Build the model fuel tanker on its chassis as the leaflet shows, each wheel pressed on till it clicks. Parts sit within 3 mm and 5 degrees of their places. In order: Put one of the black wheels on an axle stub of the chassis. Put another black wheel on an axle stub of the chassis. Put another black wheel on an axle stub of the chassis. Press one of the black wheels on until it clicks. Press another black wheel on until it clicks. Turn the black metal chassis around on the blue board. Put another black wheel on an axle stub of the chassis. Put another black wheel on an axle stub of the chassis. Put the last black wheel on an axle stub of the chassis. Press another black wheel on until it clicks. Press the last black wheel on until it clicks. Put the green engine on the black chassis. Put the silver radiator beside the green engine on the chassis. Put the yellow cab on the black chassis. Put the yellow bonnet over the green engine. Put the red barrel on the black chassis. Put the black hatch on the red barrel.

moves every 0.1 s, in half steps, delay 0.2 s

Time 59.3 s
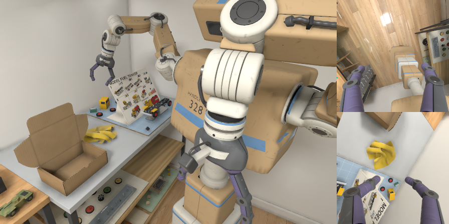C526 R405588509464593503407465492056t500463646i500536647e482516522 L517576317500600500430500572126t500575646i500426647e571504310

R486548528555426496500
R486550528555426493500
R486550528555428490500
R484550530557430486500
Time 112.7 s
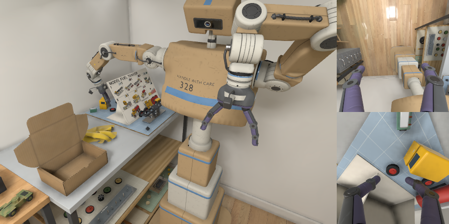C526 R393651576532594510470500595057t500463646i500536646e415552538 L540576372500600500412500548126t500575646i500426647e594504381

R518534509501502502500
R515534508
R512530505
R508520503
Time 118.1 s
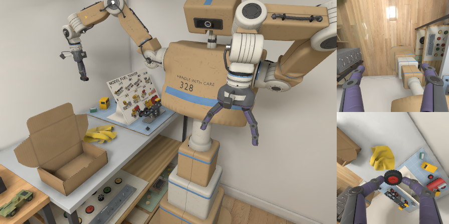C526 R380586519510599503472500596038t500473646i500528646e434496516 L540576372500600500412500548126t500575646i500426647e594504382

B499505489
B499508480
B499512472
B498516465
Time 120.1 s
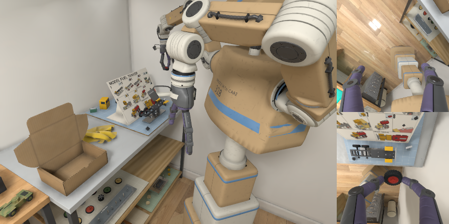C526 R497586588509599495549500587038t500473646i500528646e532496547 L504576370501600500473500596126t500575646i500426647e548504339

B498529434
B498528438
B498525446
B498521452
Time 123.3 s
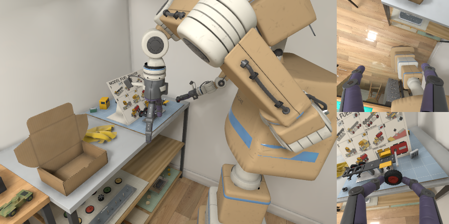C526 R516641575419549531551535579037t500474646i500527646e599558555 L487576381501600500516500599126t500575646i500426647e514504334

R487518494
hold
R502498498502502502500
hold
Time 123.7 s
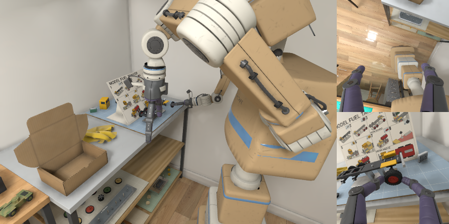C526 R508650573412533534545534582037t500474646i500527646e591576551 L487576381501600500516500599126t500575646i500426647e514504333

hold
hold
hold
R496500499
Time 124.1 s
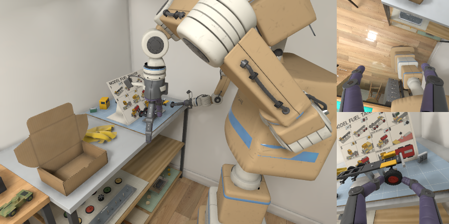C526 R508650574412532536546534582037t500474646i500527646e591577551 L487576381501600500516500599126t500575646i500426647e514504334

R488502500
R480506501500498500500
R476508503
R478508501
R484504500
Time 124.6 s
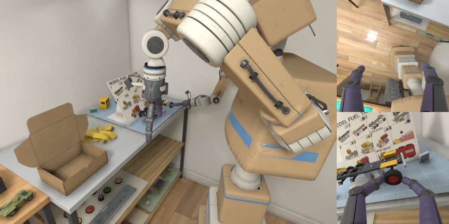C526 R505651574412532535545534582037t500474646i500527646e589579550 L487576381501600500516500599126t500575646i500426647e514504334

hold
R500496498
hold
hold
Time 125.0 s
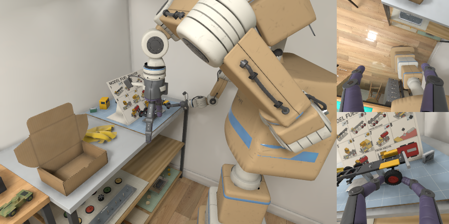C526 R501653575412532535545534583037t500474646i500527646e587581549 L487576381501600500516500599126t500575646i500426647e514504334

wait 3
R500496498
R498496498
R496496501498498500500
R494496501
R492496503500500498500
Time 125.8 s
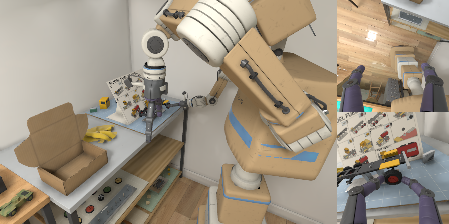C526 R500653575412532534545534583037t500474646i500527646e587581549 L487576381501600500516500599126t500575646i500426647e514504334

R492496503
R492496503
R494496501
Rt500511497i500482495
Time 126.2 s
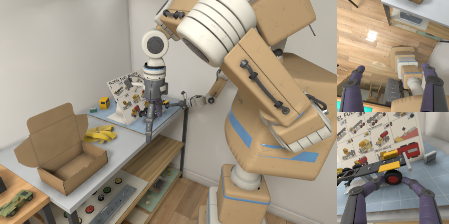C526 R499653576412533534545535583037t500474646i500527646e586581549 L487576381501600500516500599126t500575646i500426647e514504334

R500496498t500509498i500485496
Rt500507498i500487497
hold
Rt500510498i500485496
Rt500512497i500482495
Rt500513496i500480494
Rt500515496i500477493
Rt500512497i500482495
Rt500504499i500494499
Rt500499500i500501500
Rt500496500i500503500
Rt500496500i500504500
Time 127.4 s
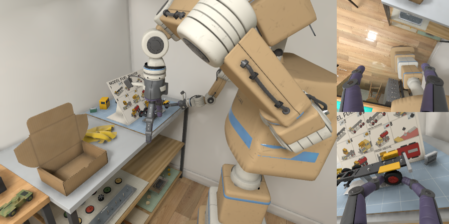C526 R498653576412533534545534583038t500473646i500528646e586581549 L487576381501600500516500599126t500575646i500426647e514504334

hold
Rt500497500i500501500
hold
hold
Ri500501500
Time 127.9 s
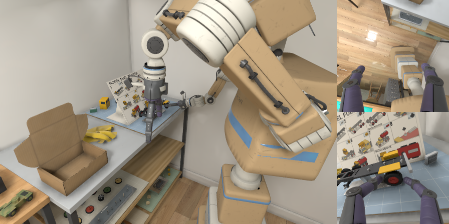C526 R498653576412533534545535582048t500467646i500532646e586581549 L487576381501600500516500599126t500575646i500426647e514504334

hold
R504496497
R509494495
R523490489
R534486483
R536486483
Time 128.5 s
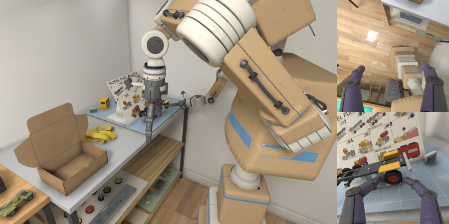C526 R499653575412533534545535582049t500467646i500533646e586581549 L487576381501600500516500599126t500575646i500426647e514504334

R531488488
R519490491
hold
hold
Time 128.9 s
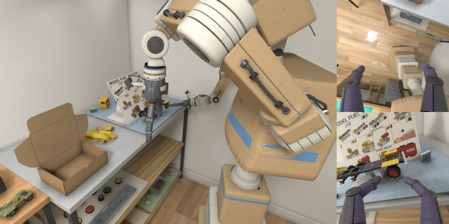C526 R506651573412534534545534582049t500467646i500533646e590578551 L487576381501600500516500599126t500575646i500426647e514504334

hold
R501476496494502503500t500496500i500504500
R501454496489504506500
R502432498481508509500
R502416500475510510500
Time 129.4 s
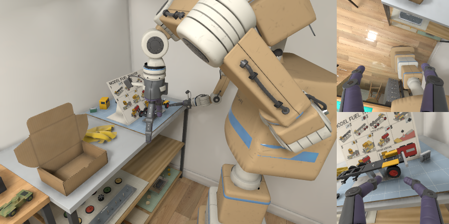C526 R506650573412533534545535582049t500467646i500533646e591576551 L487576381501600500516500599126t500575646i500426647e514504334

R502400498471510512500
R501394496469510512500
R502390498467510513500
R502388498466512515500
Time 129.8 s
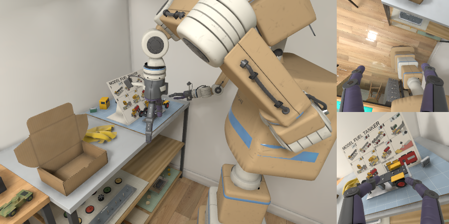C526 R506632573412533535548553570056t500463646i500536646e597562555 L487576381501600500516500599126t500575646i500426647e514504334

R500390500466512515500
R500392502467510513500e546436482
R502400500471510510500
R502406498473510510500
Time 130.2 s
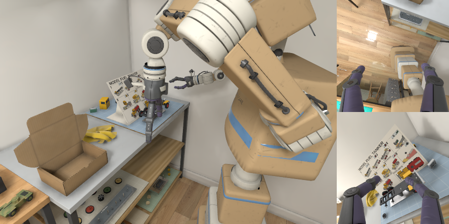C526 R506608573412533535547573549056t500463646i500536646e606544553 L487576381501600500516500599126t500575646i500426647e514504334

R503426495479506509500
R503446494485504506500
R501468496490502503500
R502486498
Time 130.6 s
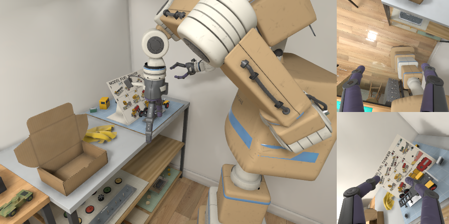C526 R506589573412533534544585531056t500463646i500536646e615533549 L487576381501600500516500599126t500575646i500426647e514504334

hold
hold
hold
B499497504
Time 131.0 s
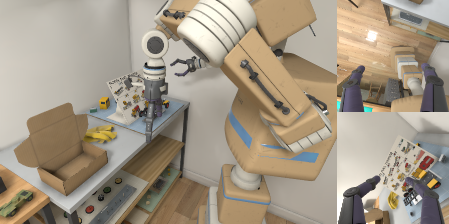C526 R506586573412533534543587526056t500463646i500536646e616531548 L487576381501600500516500599126t500575646i500426647e514504334

B498493511
B497488519
B495482527
B493476535
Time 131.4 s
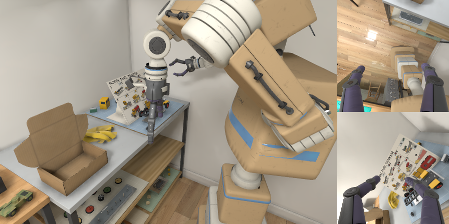C526 R503586572411533532542586528056t500463646i500536646e614531549 L489576380501600500513500599126t500575646i500426647e516504334

B493472543
B492468549
B491463556
B490459562
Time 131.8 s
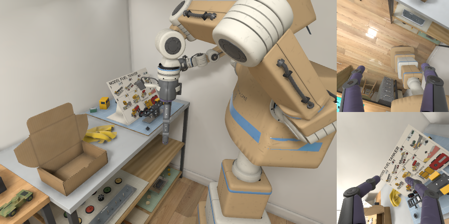C526 R490586573408533521539586532056t500463646i500536646e604531561 L497576380500600500502500600126t500575646i500426647e528504337

B489455568
B489453572
B489450575
B489447579
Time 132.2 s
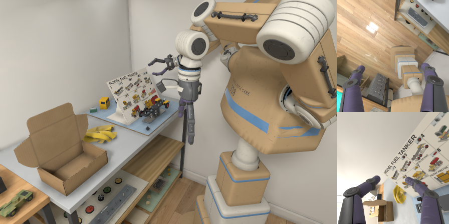C526 R467586569406533503532586539056t500463646i500536646e582531579 L512576382501600500482500598126t500575646i500426647e550504345

B488447580
B488446582
B488445583
B488446581
